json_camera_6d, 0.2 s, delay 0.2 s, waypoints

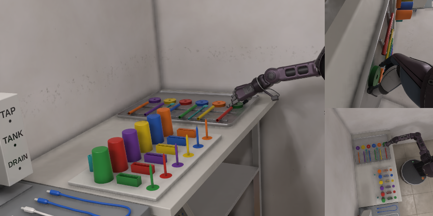R 317 -17 1810, -24 46 86, -91 20 -36, 41, tips 13 6 105, 13 81 106, 5 37 63, -8 33 56, -18 33 50. Base. Camera 555, -9 -95 -29
{"arm": {"position": [0.317, -0.017, 1.810], "rotation": [0.335, 0.865, -0.373, -0.912, 0.199, -0.359], "gripper": 0.041, "thumb": [0.013, 0.006, 0.105], "index": [0.013, 0.081, 0.106], "middle": [0.005, 0.037, 0.063], "ring": [-0.008, 0.033, 0.056], "little": [-0.018, 0.033, 0.050]}, "base": [0.000, 0.000, 0.000]}

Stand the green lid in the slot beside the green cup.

{"arm": {"position": [0.317, -0.017, 1.810], "rotation": [0.337, 0.868, -0.366, -0.909, 0.198, -0.368], "gripper": 0.038, "thumb": [0.013, 0.010, 0.105], "index": [0.013, 0.085, 0.105], "middle": [0.005, 0.037, 0.063], "ring": [-0.008, 0.033, 0.056], "little": [-0.018, 0.033, 0.050]}, "base": [0.000, 0.000, 0.000]}
